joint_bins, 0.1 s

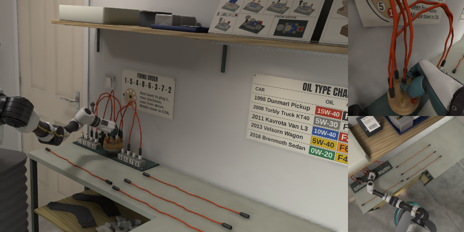R joints 56 -5 38 -54 -60 113, 753 -284 924, 62 -6 -78, 10 -98 15, 1, tips 18 37 123, 16 60 125, 6 46 63, -11 44 55, -22 42 51. Torso joints 316. Base. Camera -1236 -1084 1595, 94 21 -25, 24 -97 6

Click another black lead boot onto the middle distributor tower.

129 128 131 133 125 124 0 128 128 128 128 128 128 128 128 128 128 128 128 128 128 128 128 128 128 128
